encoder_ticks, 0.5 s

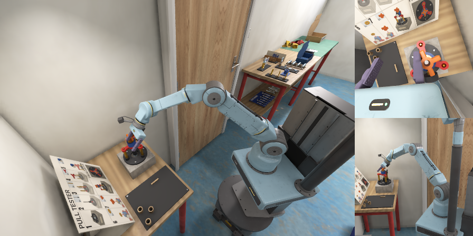R joints 26 48 11 68 28 42 100, 778 -174 245, 66 27 -71, 38 -93 0, 72. Torso joints 475. Base. Camera 625 420 870, -14 -74 -66, -98 20 -2
2348,2591,2169,2822,2362,2528,3182,72,475,0,0,2048

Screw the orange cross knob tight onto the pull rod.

2387,2626,2167,2751,2329,2616,3130,72,475,0,0,2048
